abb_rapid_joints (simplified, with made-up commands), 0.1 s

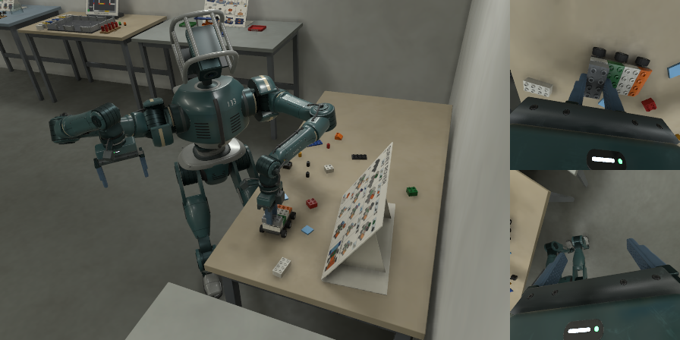R joints 139 69 -109 104 -66 112 -143, 369 -361 306, 0 0 -100, 0 -100 0, 110. L joints 96 21 -100 88 95 -83 -69, 485 58 80, 0 1 -100, -71 71 0, 30. Torso joints 305. Base. Camera 1444 -289 996, -78 25 -58, 35 93 -7
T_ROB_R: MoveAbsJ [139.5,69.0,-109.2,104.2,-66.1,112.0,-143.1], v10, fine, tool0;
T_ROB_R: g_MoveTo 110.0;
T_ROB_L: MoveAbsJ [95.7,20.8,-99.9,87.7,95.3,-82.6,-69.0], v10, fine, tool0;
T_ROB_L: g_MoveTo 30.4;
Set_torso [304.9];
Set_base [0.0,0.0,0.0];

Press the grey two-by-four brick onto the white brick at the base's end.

T_ROB_L: MoveAbsJ [95.5,21.0,-100.1,88.0,95.1,-82.4,-67.3], v30, fine, tool0;
T_ROB_L: g_MoveTo 1.2;
